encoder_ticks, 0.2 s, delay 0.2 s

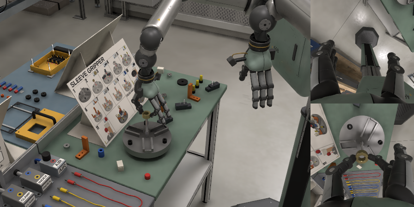R joints 104 22 -116 85 -69 14 13, 590 -136 167, 1 2 -100, -76 64 0, 27, tips 0 -24 145, 23 81 144, 0 21 146, -23 81 144. L joints 134 38 -87 140 -80 45 -73, 311 131 399, 0 0 -100, 0 -100 0, 126, tips 0 76 145, 23 -74 147, 0 -74 147, -23 -74 147. Torso joints 831. Base. Camera 852 1096 1119, -19 -79 -59, -97 24 -1
3227,2303,727,3017,1262,2209,2194,27,0,-24,145,23,81,144,0,21,146,-23,81,144,3571,2485,1058,3643,1134,2558,1215,126,0,76,145,23,-74,147,0,-74,147,-23,-74,147,831,0,0,2048

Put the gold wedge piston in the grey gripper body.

3189,2304,721,3003,1292,2188,2185,12,0,-10,141,23,81,144,0,2,139,-23,81,144,3571,2485,1058,3643,1134,2558,1215,126,0,76,145,23,-74,147,0,-74,147,-23,-74,147,831,0,0,2048
